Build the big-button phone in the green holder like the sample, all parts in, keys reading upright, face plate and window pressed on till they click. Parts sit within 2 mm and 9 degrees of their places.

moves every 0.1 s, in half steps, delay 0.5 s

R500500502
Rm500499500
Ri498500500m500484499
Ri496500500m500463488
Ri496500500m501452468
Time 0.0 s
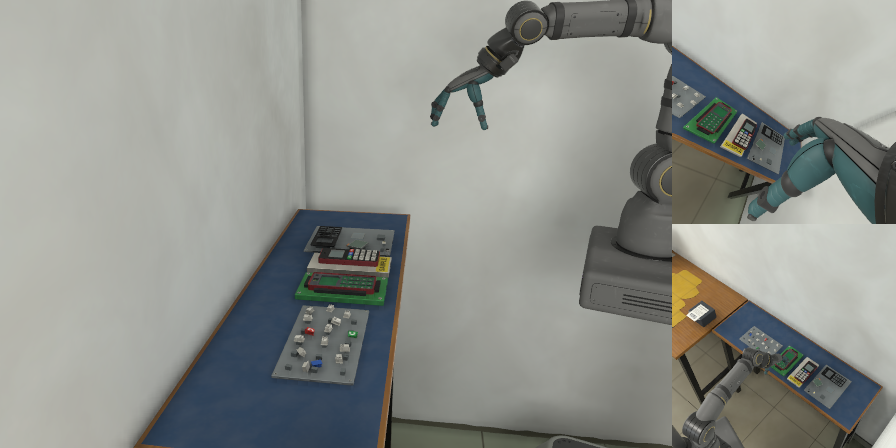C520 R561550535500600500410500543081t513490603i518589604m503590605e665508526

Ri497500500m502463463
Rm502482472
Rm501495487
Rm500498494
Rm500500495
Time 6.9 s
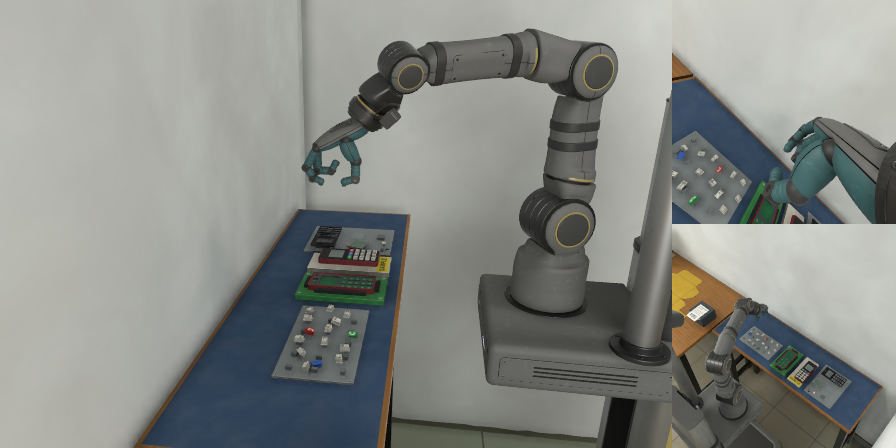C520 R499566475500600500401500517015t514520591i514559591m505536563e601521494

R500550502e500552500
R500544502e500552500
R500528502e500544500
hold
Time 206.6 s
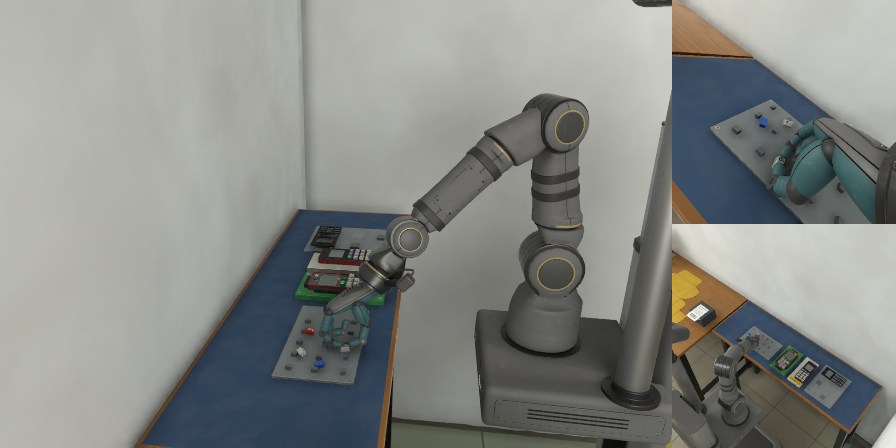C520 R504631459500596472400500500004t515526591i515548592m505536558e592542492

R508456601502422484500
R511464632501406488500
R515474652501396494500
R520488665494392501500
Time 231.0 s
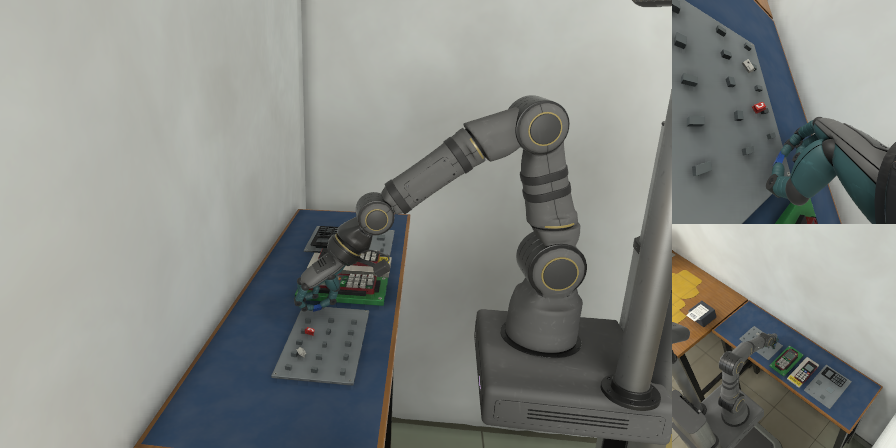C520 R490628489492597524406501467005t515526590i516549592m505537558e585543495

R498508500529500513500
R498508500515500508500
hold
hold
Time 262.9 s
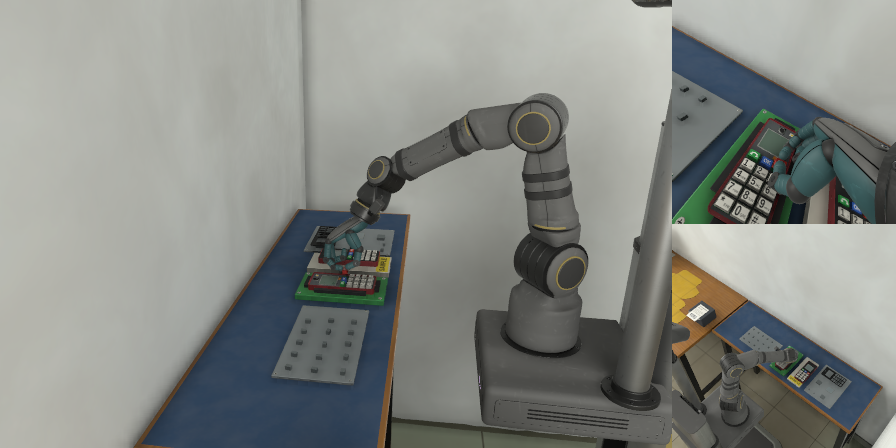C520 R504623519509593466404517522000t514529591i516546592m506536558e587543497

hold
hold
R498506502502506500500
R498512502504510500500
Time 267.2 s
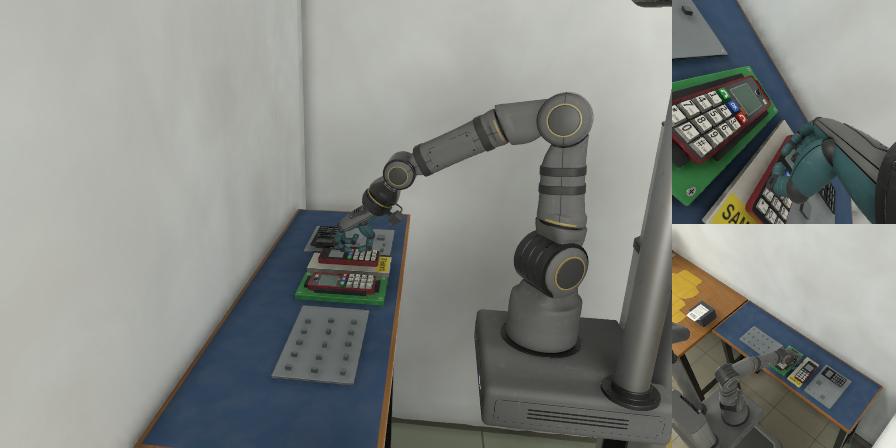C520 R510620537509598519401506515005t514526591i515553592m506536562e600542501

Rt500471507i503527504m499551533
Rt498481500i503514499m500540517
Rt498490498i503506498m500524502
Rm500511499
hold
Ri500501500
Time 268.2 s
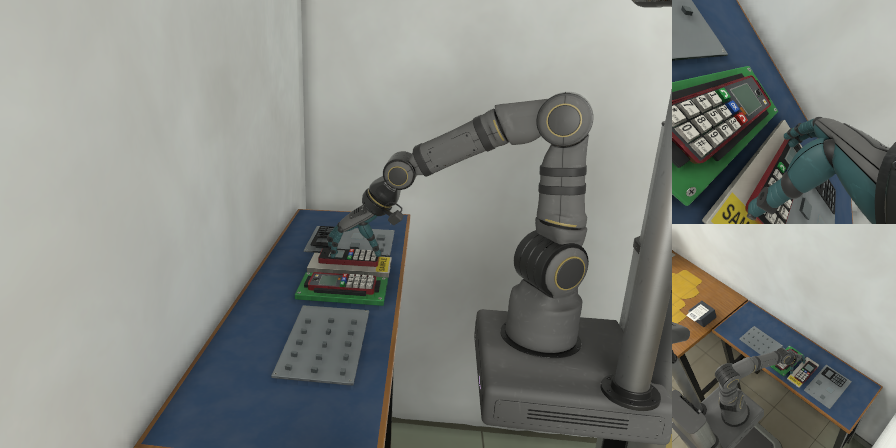C520 R510620537509598519401506515081t513490603i518589604m503587605e600542501

Rm501474465
Rm500491477
Rm501498490
Rm500499495
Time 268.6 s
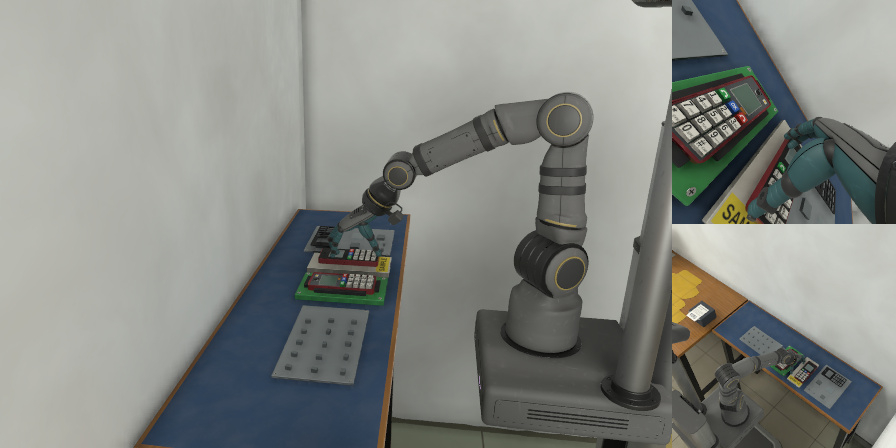C520 R510620537509598519401506515080t513489603i516589604m503573604e600542501

R500496502t500503501i500497501
R497484514496500502500t500508501i500492501m500500499
R491472529492500501500t500511498i500489497
R483472555481502504500t500511493i500488492
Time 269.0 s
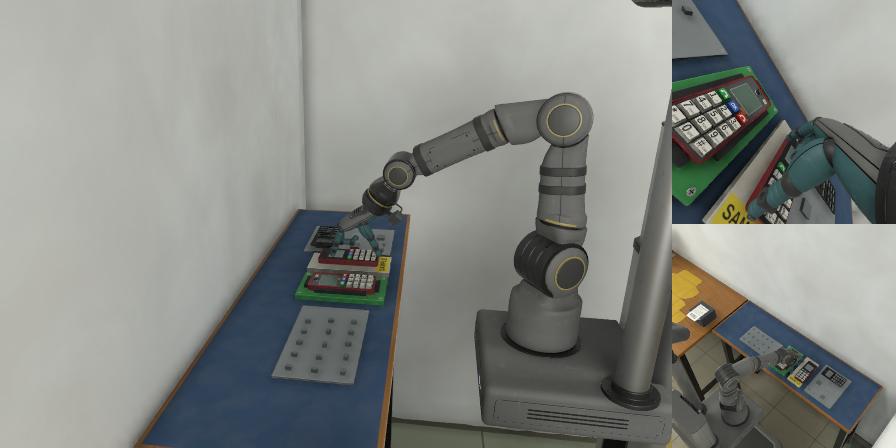C520 R510620537509598519401506515061t513489603i513589604m505537566e600542501

R474478578473502505500i500495494
R464482603463504510500t500503495i500497494
R454484622458502514500t500502499i500499499
R444496635454502518500t499502498i499499498
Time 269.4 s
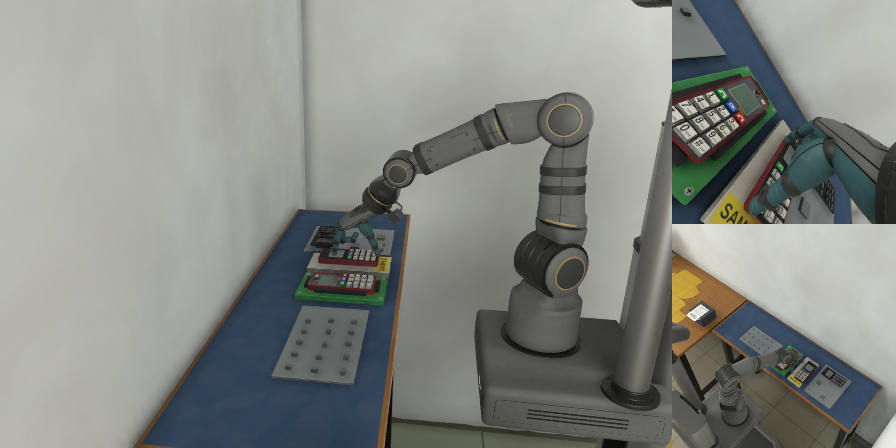C520 R510619537509598518401506515053t513494604i513583605m505536562e600542501

R444516643450500519500
R450538636448502519500
R460554621452502517500t500500499
R473560592460502514500
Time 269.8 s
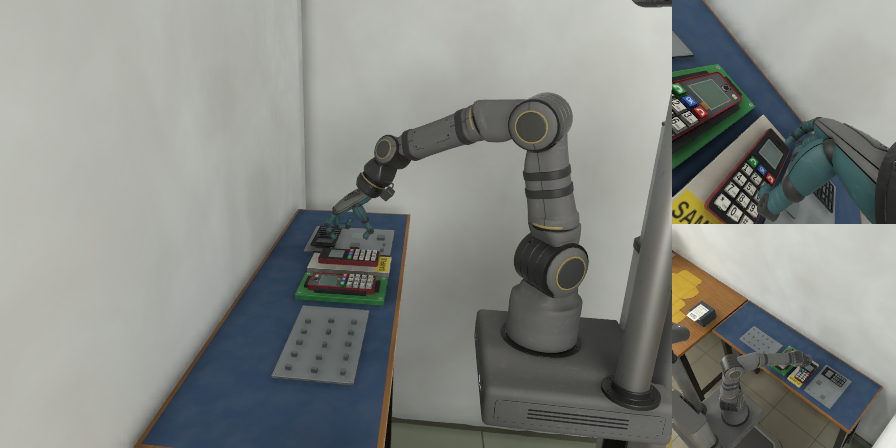C520 R506615550507600502402507516039t513503598i513574597m505536562e588543498

R482556562471502511500
R490542535479502508500
R494524516
R498510504496502504500
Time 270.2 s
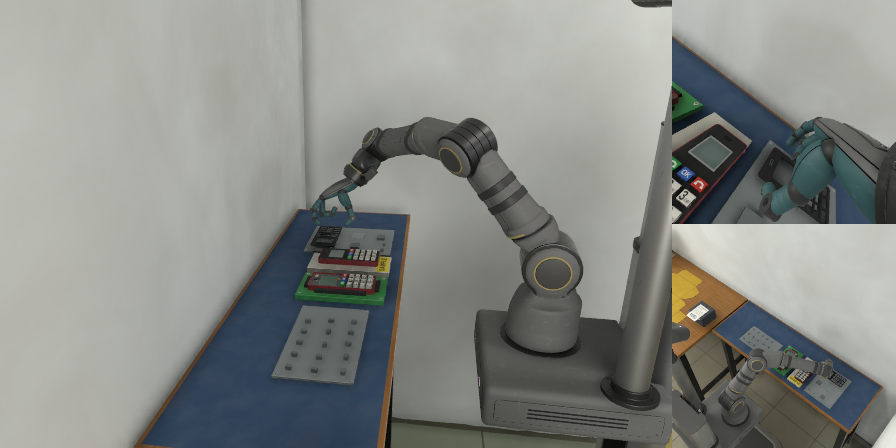C520 R497617572498597474401502515037t512505596i512574596m505536563e561557511

hold
hold
hold
hold
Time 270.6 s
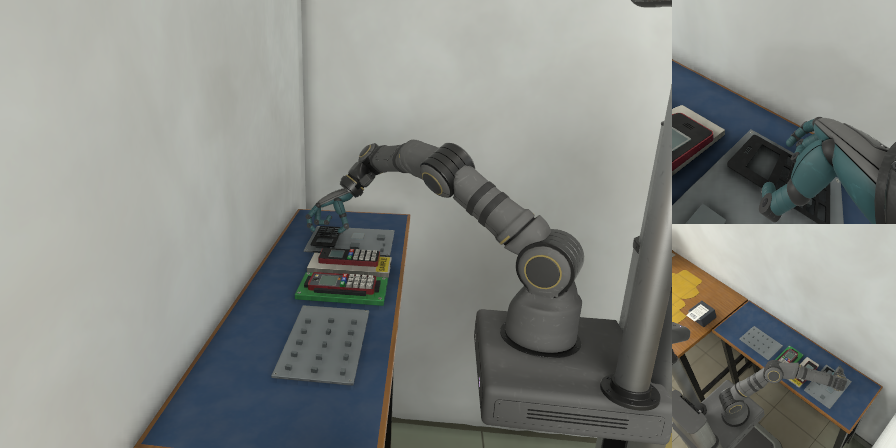C520 R494626582493590458401499515037t513505596i512574596m505536563e556572529

hold
hold
R498498498
hold
hold
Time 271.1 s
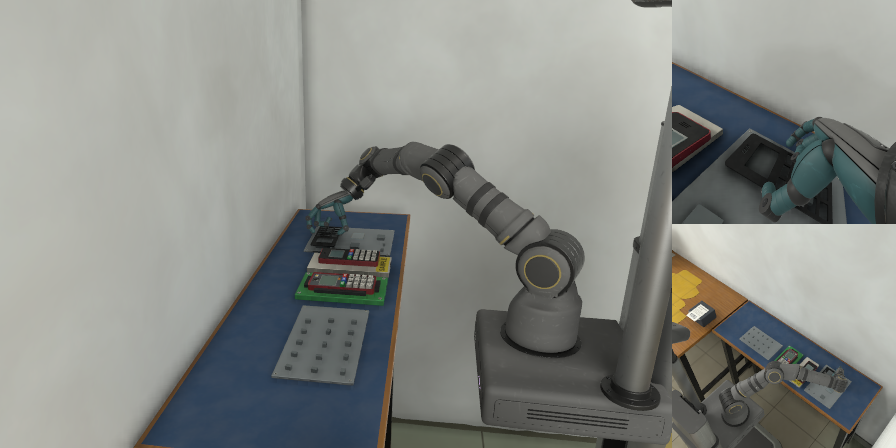C520 R494627582491590457401498516037t513505596i512574596m505536563e556573531

R500500500
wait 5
R500504500498500498500
R502510500
R502514500496498498500
R502512498
hold
R500502500
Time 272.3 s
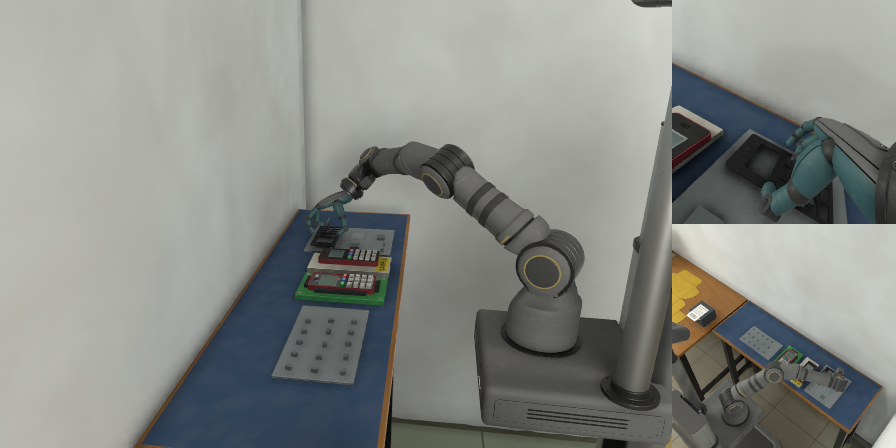C520 R493627582491590457401498516037t513505596i512574596m505536563e556573530

hold
hold
R500500500
hold
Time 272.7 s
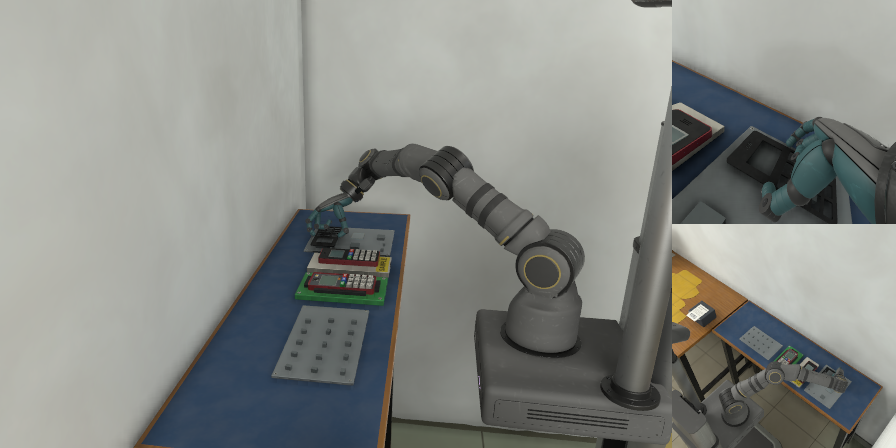C520 R494628582493589456401500516037t513505596i512574596m505536563e556575531

hold
R500500500
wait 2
Rt500504496i500495495
Rt500504495
R500500500t500503497i500498499
Rt500500502i501499502m500500499
Rt500501503i501496502m500500497
Rt500502503
Rt500504499i500495498m500500497
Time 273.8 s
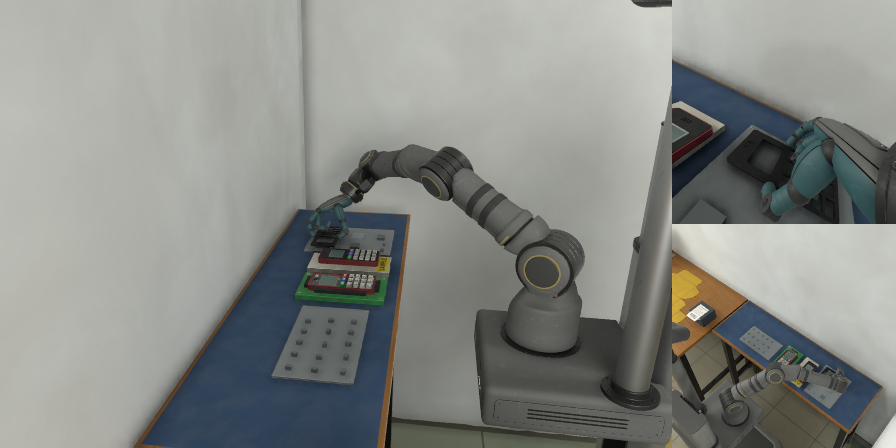C520 R494629582493589456401500515036t513506595i512573595m505536563e556575531

Rm500500497
hold
Rm500500497
Ri501496499
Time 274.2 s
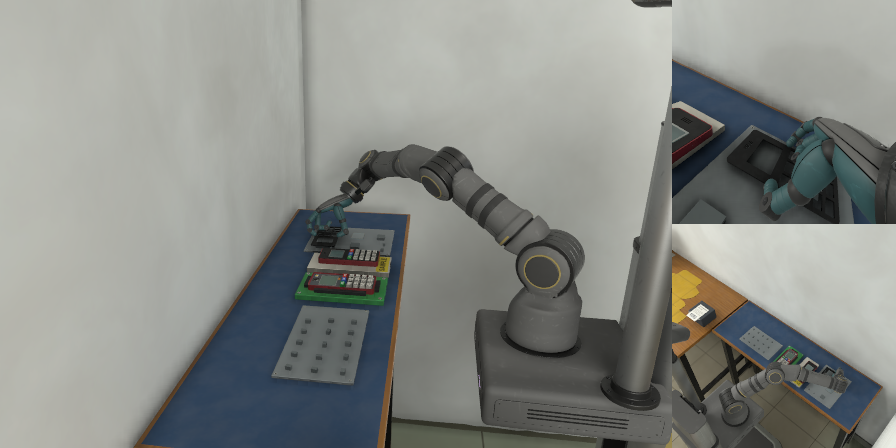C520 R494629582493589456401500515033t513508594i513571594m505537561e556575531

hold
R504496496
R513486491
R526482482
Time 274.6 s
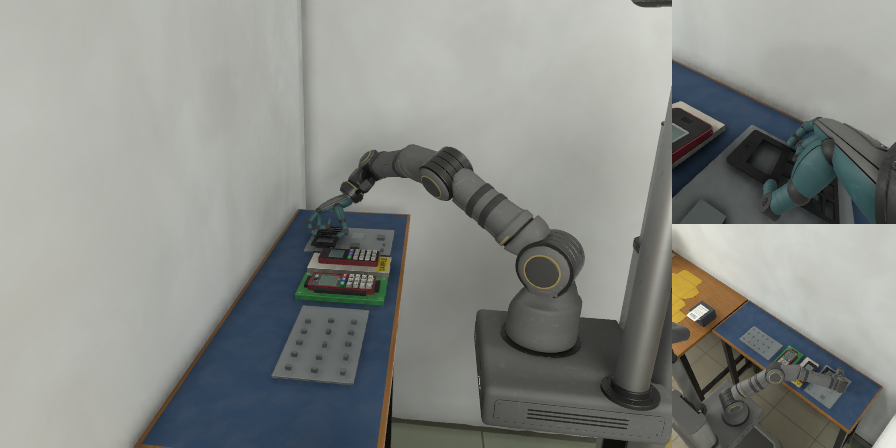C520 R494629582493589456401500515034t513507593i513570593m505537557e556575531

R541484470
R552492461
R559496456
R561498456e520452458
R561500456
R554504461
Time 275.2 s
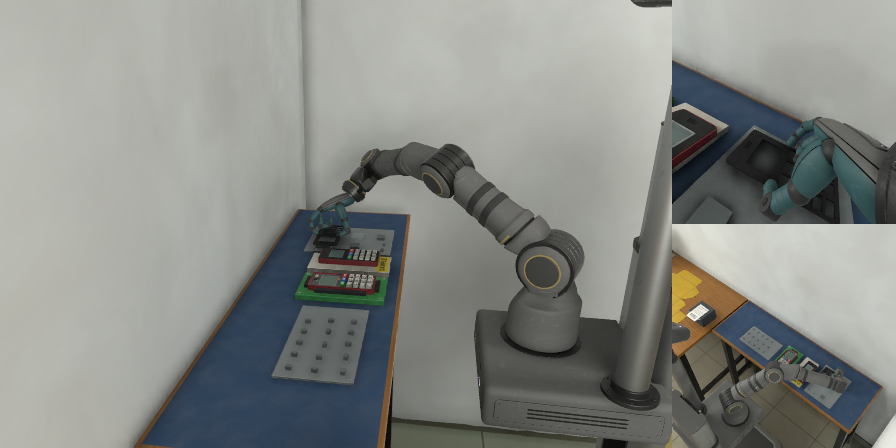C520 R495628581493589456401500515034t513507593i513570593m505537556e556572530

R541512470
R526516480
R513512491500500498500
hold
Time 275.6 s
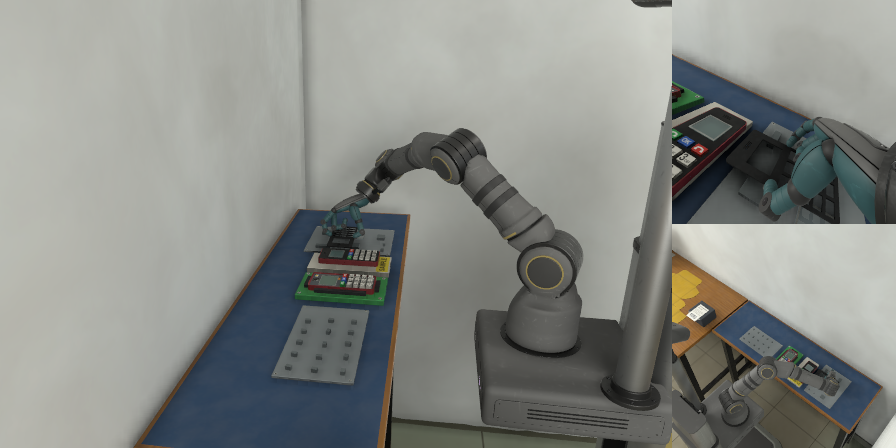C520 R505627574492589456401499516034t513507593i513570593m505537556e560563523

hold
hold
Rt500503500i500497500
Rt500501500i500499500
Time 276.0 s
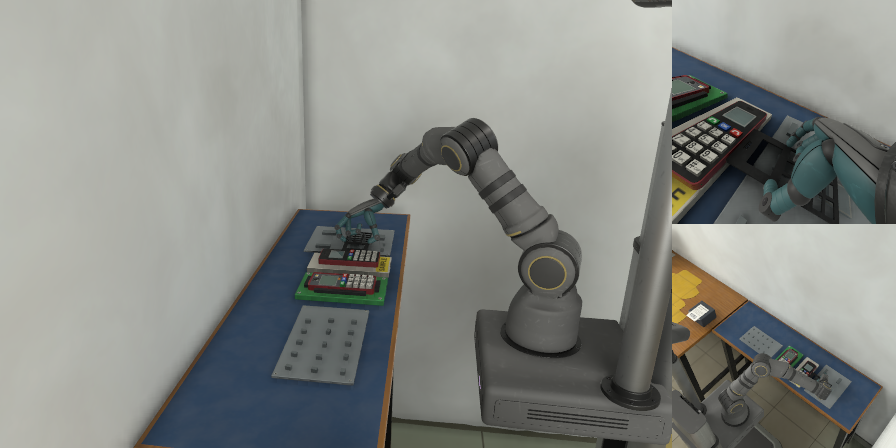C520 R513628568492589456401499516034t513507593i513570593m505537556e563558518

Rt500499501i500501501
Rt500498502i500502502
Rt500497503i500503503
Rt500498502i500502502m500500503
Rt500499500m500500505
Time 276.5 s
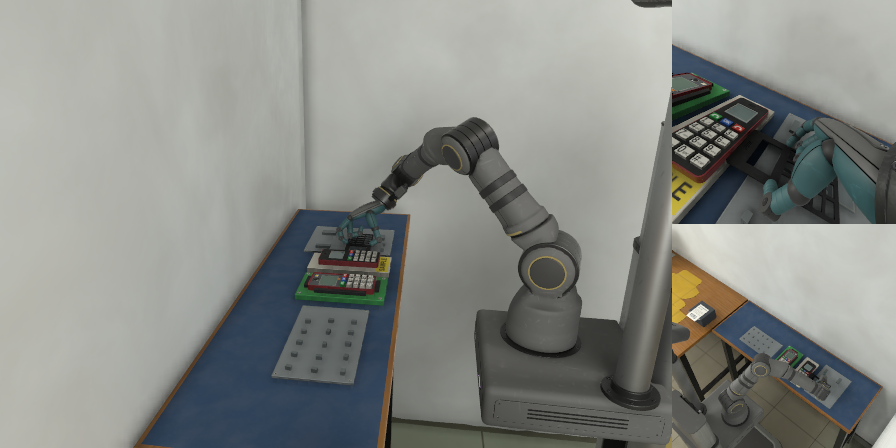C520 R513629568493589456401500516034t513507593i513570593m505537556e563558518

Rm500500505
Rm500500504
hold
hold
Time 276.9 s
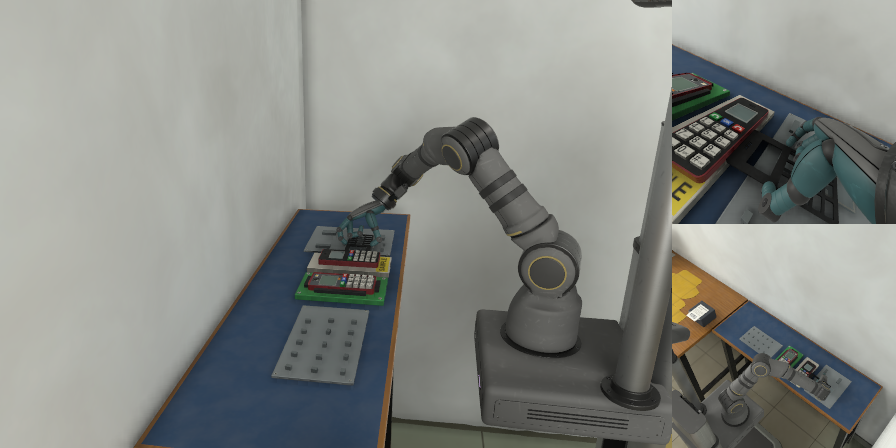C520 R513629568493589456401500516037t513505596i513573596m505537556e563558518

R500488500
R500478500
R500478500
hold
hold
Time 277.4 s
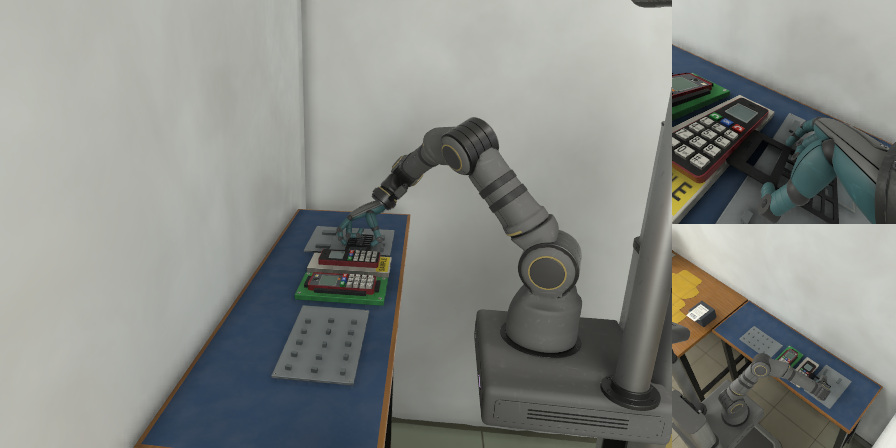C520 R513629568493589456401500516038t513505595i513573596m505536562e563558518

hold
hold
Rt500499502i500502503m500500504
Rt500495506i501507507m499502518
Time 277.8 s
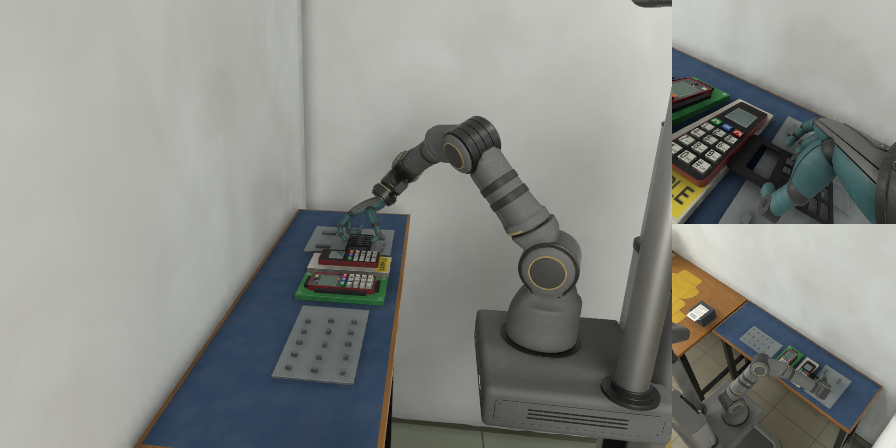C520 R513626568493589456401500516038t513504595i513573596m505536562e564557518

Rt502489508i503512508m498519536
Rt500488506i505512505m498547538
Rt500491503m499546525
Rt499496501i502503500m500536508
Rt499498500m500520500
Rm500511499
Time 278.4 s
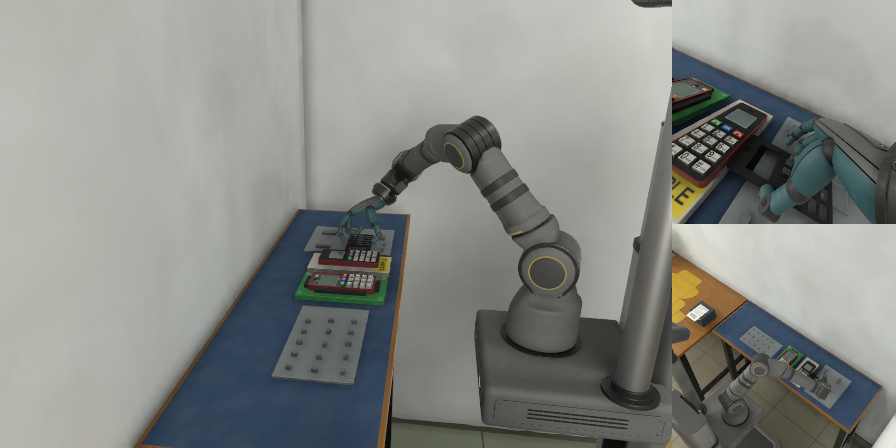C520 R513626568493589456401500516043t513502599i513579601m505536573e564557518

hold
Rm500501500
hold
Rm500498501
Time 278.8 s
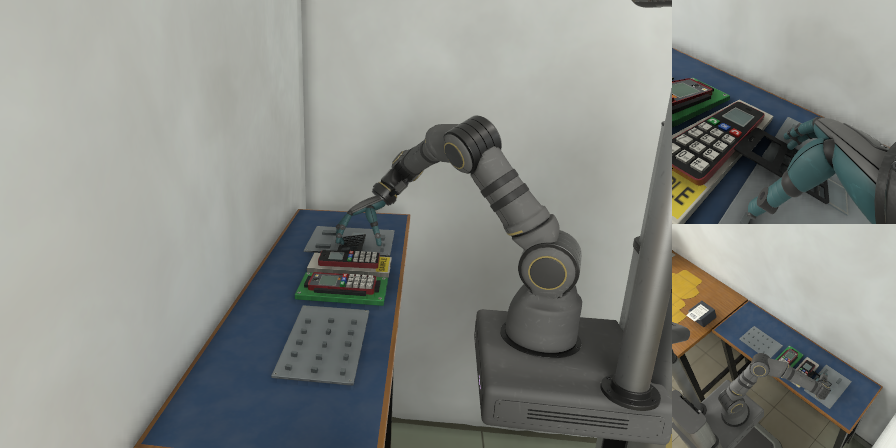C520 R513626568493589456401500516081t513490604i518589604m503584605e564557518

hold
Rm500499500
hold
hold
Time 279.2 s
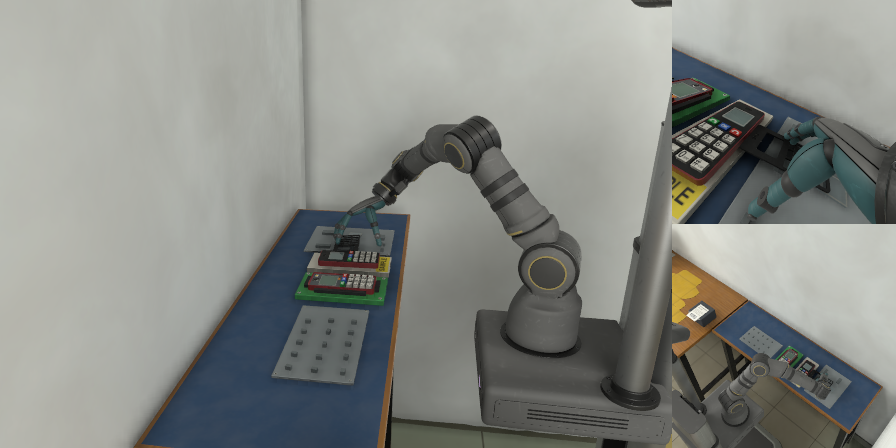C520 R513626568493589456401500516081t513490603i518589604m503591605e564557518

R491490493506498499500t500502500i500495501m500498500
R481482486516496498500t500504501i500491501m500495500
R467484473535490495500t500505501m500495500
R459494464551488493500t500507501i500495500m500495500
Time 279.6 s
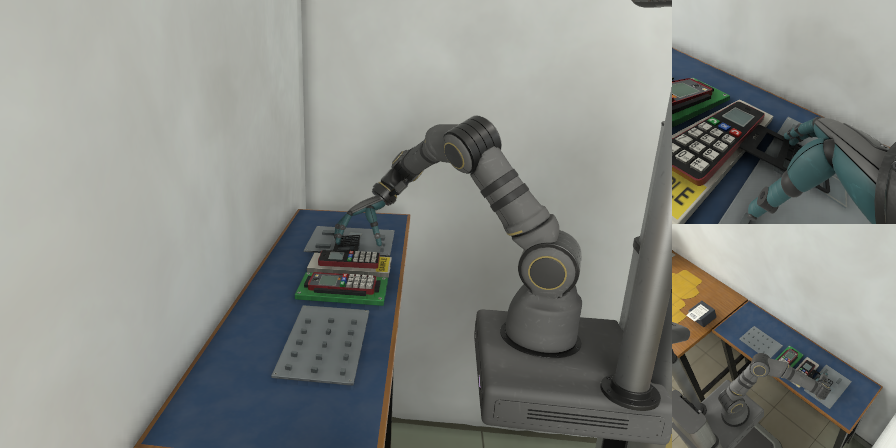C520 R513626568493589456401500516081t512490603i518589604m503590605e564557518

R461508464557486492500m500495500
R469518469551488493500i500498501m500499501
R484516482532492497500t500506501i500496501m500498501
R491510491t500499500i500499500m500499500
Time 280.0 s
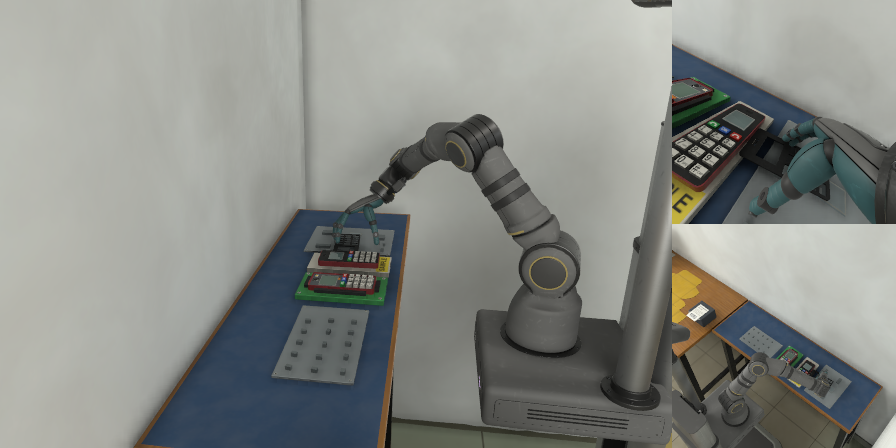C520 R511624567494592460401500514080t513492604i517582605m503587605e565556516

Rt500504500i500498500m500497499
Rt500503500i500498500
Rt500504500m500498500
Rt500497499i500503499m500500501
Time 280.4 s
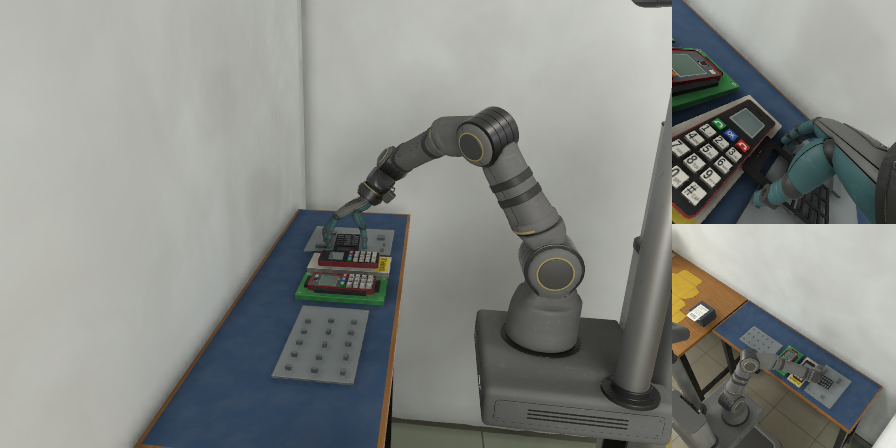C520 R506625562500599486400501508070t513498605i517579605m503582605e568551506

hold
Ri500504500
Rt500498500m500500499
hold
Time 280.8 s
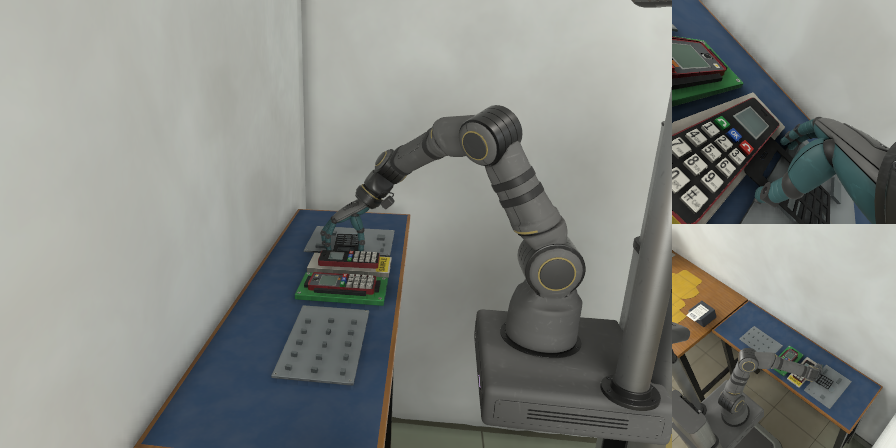C520 R505627561500600493400500506063t513503605i517576606m503580605e569550505

hold
hold
R504496504493494493500
R507494507485488486500
R507494507483488486500
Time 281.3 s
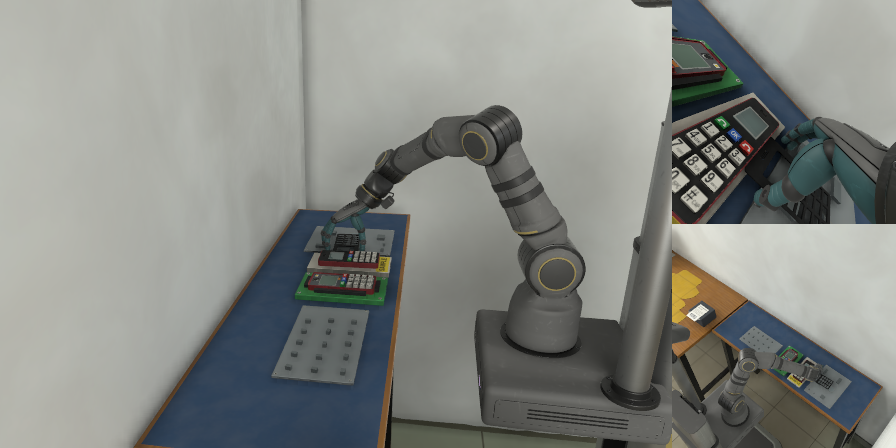C520 R505627561500600493400500506068t512499604i517580605m503580606e569550505

hold
hold
hold
R500500500
Rt500503500i500498500m500497501
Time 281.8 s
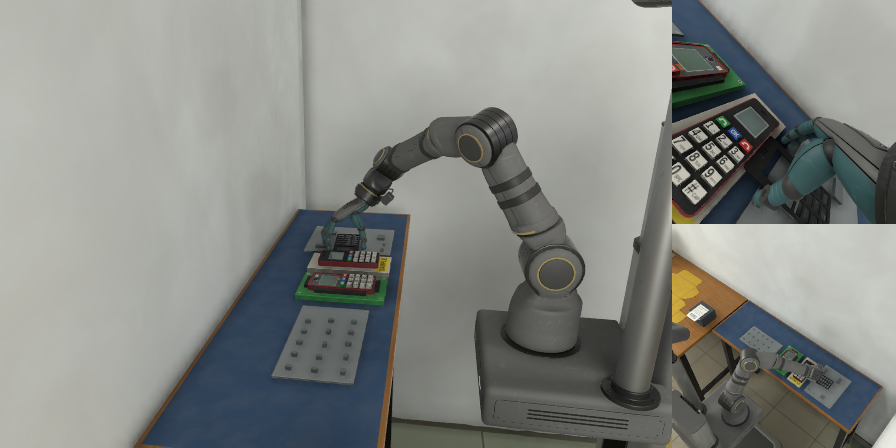C520 R506626562504599488400505502068t512499604i517580606m503580605e567551506

Rt500505500i500496500m500494501
R500500500t500505500m500495500
Rt500505500i500496500m500495500
Rt500505500i500496500m500495500
Rt500505500m500495500
Rt500505500i500496500m500495500
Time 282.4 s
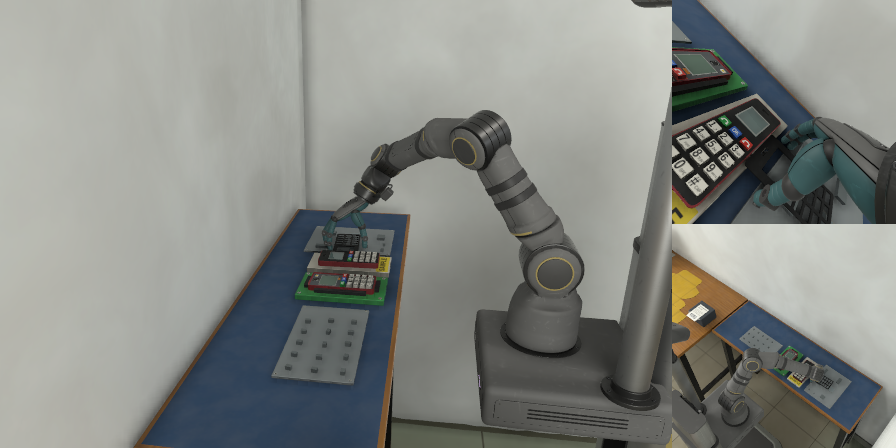C520 R506626562507599485400507500068t512499604i517580606m503579605e565552508

Rt500504500i500496500m500495500
Rt500504500m500495500
Rt500504500i500496500m500495500
Rt500504500i500496500m500495500
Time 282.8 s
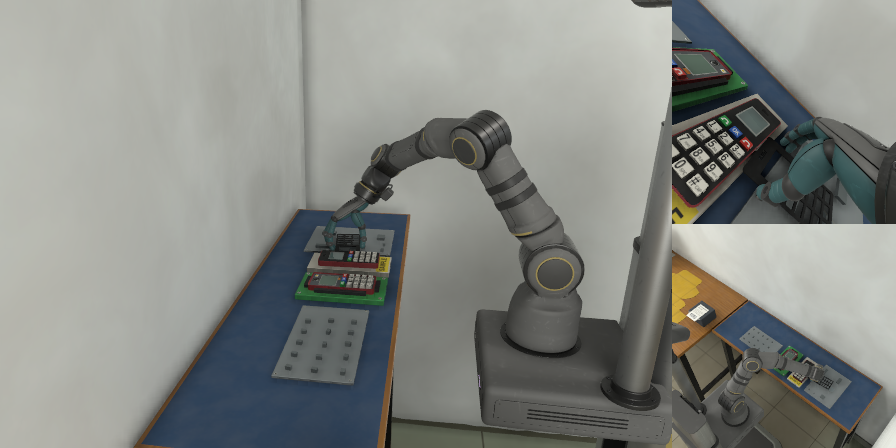C520 R506626562507599485400507500056t513505604i517575606m504573605e566552507

Rt500504500i500496500m500495500
Rt500504500i500495500m500495500
Rt500504500i500495500m500495500
Rt500504500i500494500m500495500
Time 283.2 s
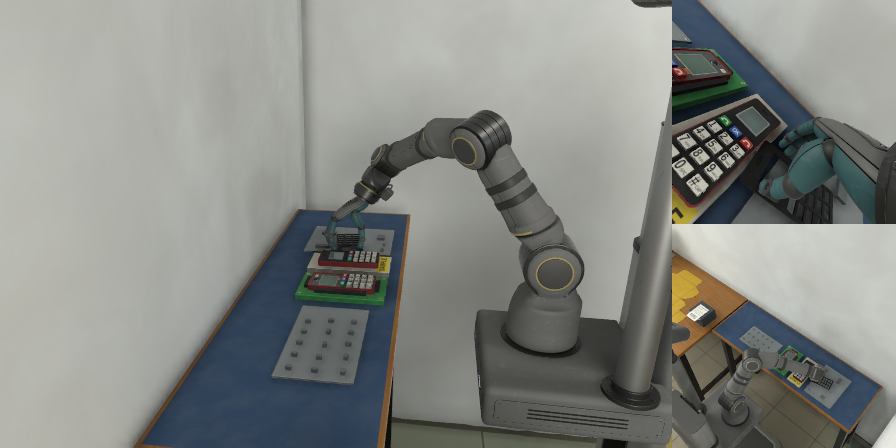C520 R506626562507599485400507500046t513510604i517570606m504567605e566552507

Rt500504500i500494500m500495500
Rt500504500i500494500m500495500
Rt500504500i501494500m500495500
Rt500504500i501494500m500495500
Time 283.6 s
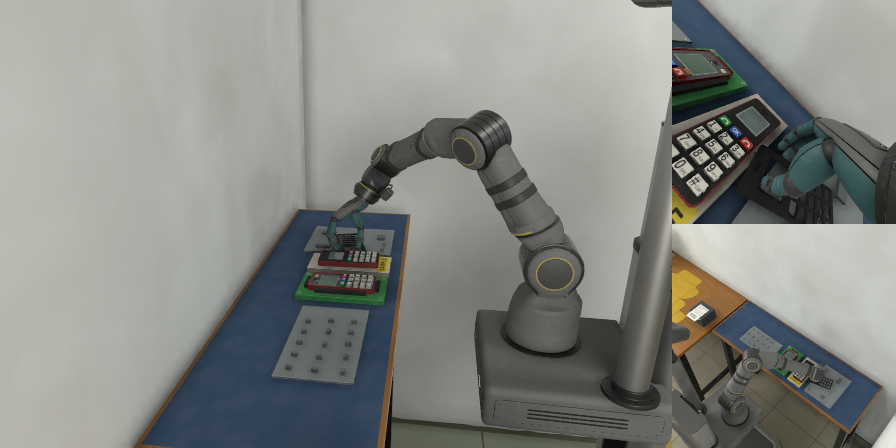C520 R506626562507599485400507500036t513515605i517566606m504561605e566552507

Rt500505500i500494500m500494500
Rt500505500i500494500m500494500
Rt500505500i500494500m500494500
Rt500505500i500493500m500494500
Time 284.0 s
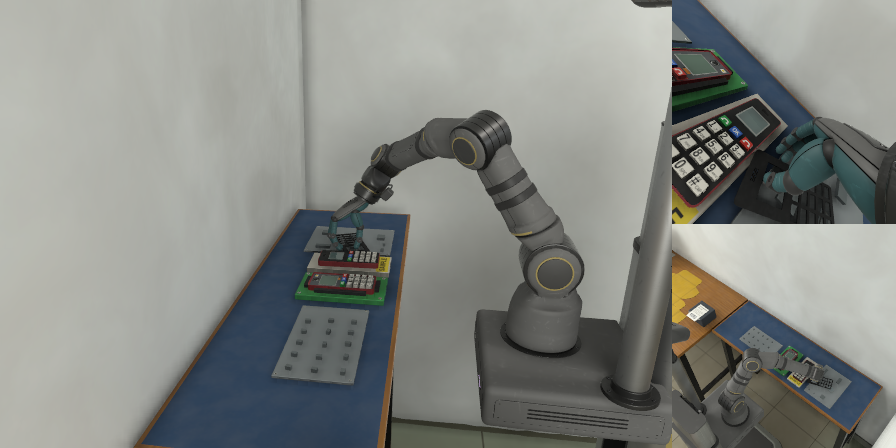C520 R506626562507599485400507500027t513518605i517559606m504556605e566552507

Rt500505500i500493500m500495500
Rt500505500i500494499
Rt500505500
Rt500505500
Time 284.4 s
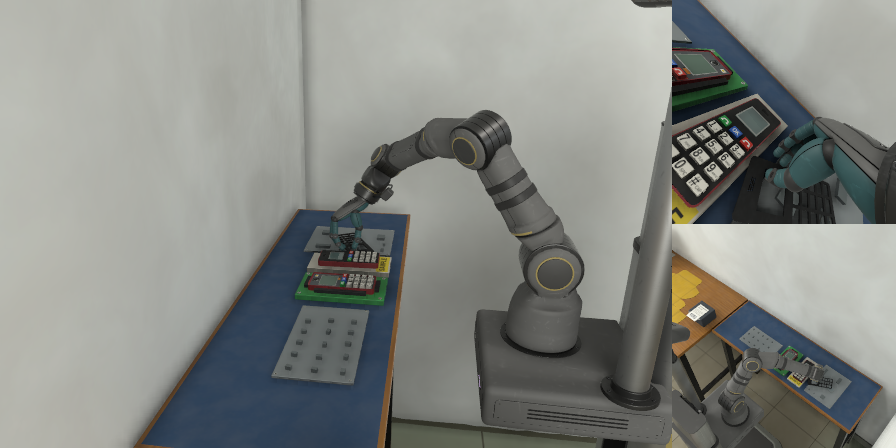C520 R506626562507599485400507500014t513524605i518552606m504549606e566552507

Rt500505500i500499500
Rt500503499m500499499
Rt500507498i499495499m500498499
Rt501509496i499493497m500497498
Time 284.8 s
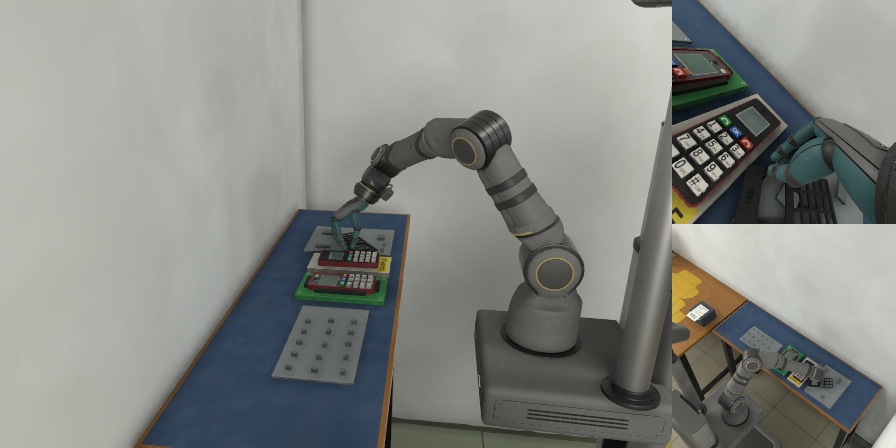C520 R506626562507599485400507500003t513529605i518545606m504543606e566552507

Rt501508497
Rt501508497
Rt501504499i500499500m500502501
Rt501489501i501517503m499516503
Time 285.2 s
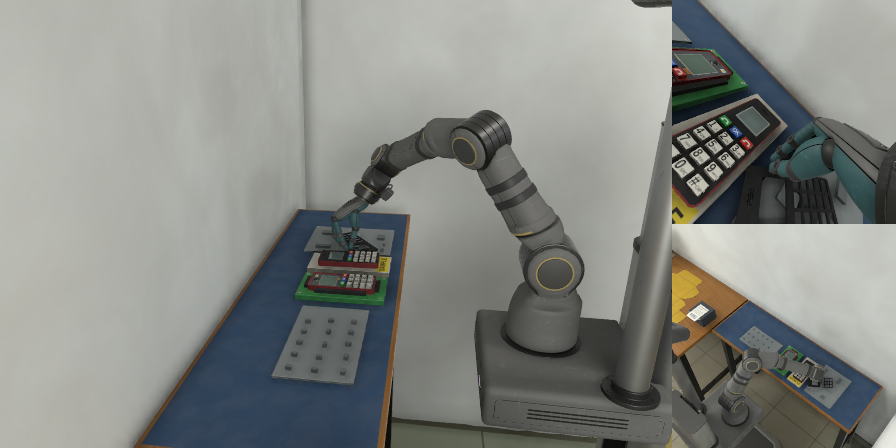C520 R506626562507599485400507500000t513533605i518543606m504542606e566552507

Rt501471501i502532502m499532502
Rt501466500i501534501m500533500
Ri499524498
Ri499515497m501513498
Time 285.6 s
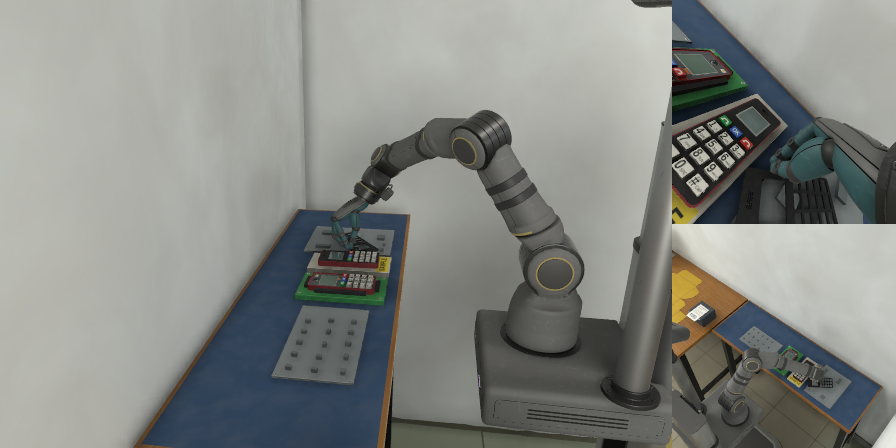C520 R506626562507599485400507500000t512534604i518540605m504540604e566552507

hold
hold
hold
hold
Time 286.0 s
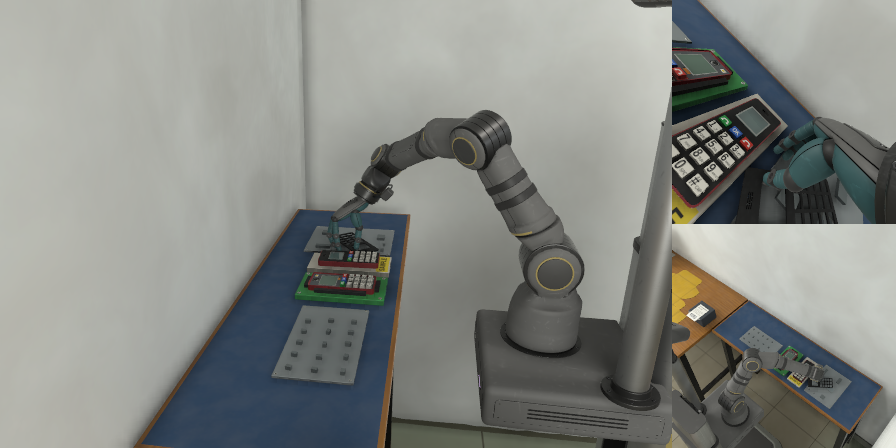C520 R506626562507599485400507500040t513513606i519565608m503567607e566552507

R500488502
R500480504
R499480510e496502498
R501488514
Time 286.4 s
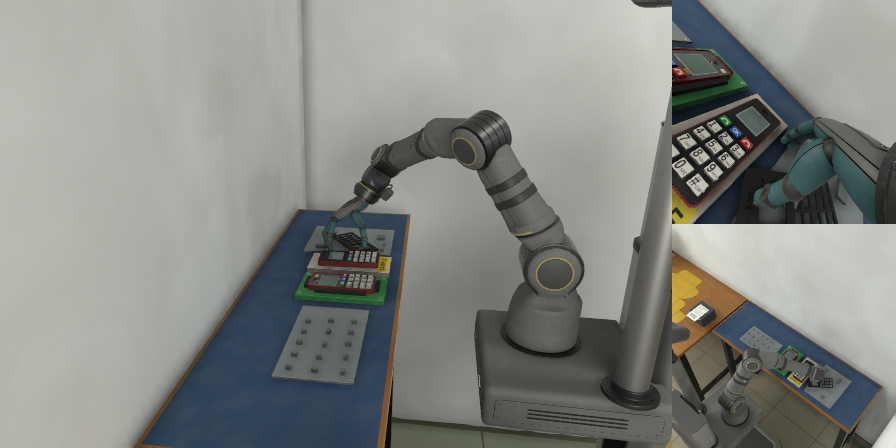C520 R506626562507599485400507500068t513499604i518579605m504580605e566552507

hold
R499498508
hold
hold
hold
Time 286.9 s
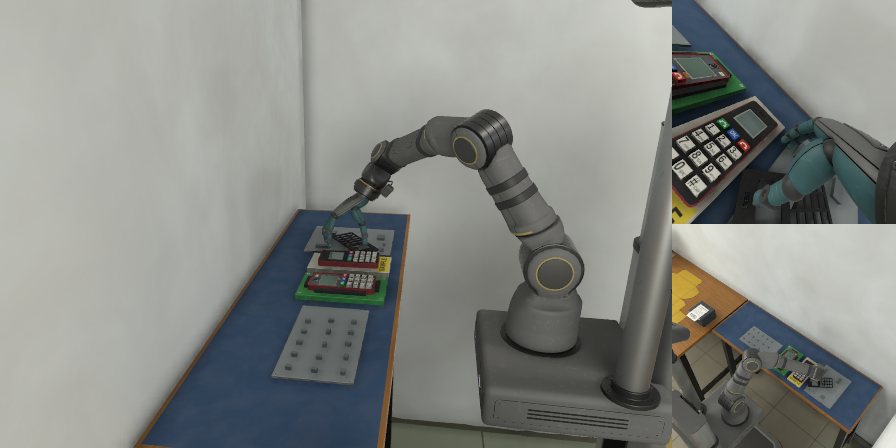C520 R506624562507599485400507500068t513499604i518579605m504580605e566552507

hold
hold
hold
R507494507504490500500
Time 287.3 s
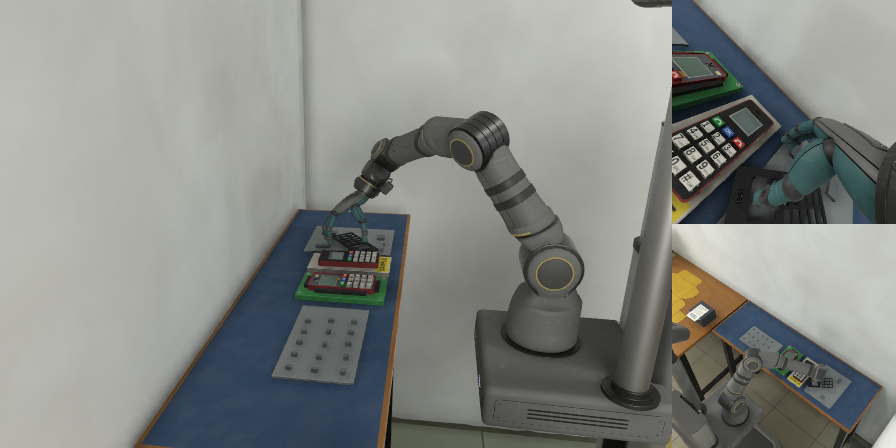C520 R506623564507599485400507500068t513499604i518579605m504580605e565553508

R515488516508478503500
R523494526513452507500
R529508531517432514500
R525524529517428516500
R520530522513438515500
R511522513507460511500
hold
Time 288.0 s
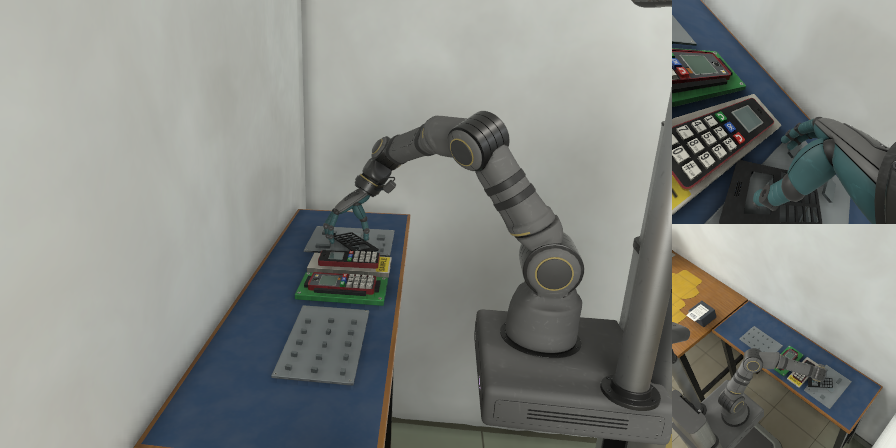C520 R508622565507599488400506493068t513499604i518579605m504580605e565553508

hold
hold
hold
hold
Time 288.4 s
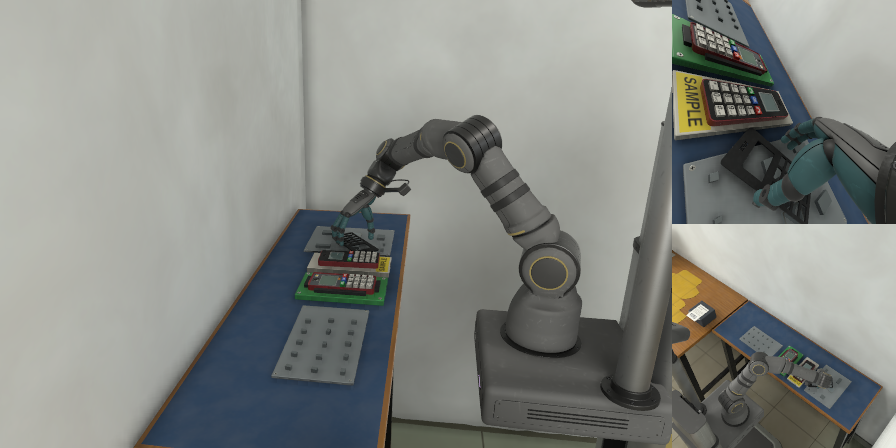C520 R511625570502600498409501460068t513499604i518579605m504580605e564556516

hold
hold
R500506500
R500510500
R500510500
R500506500
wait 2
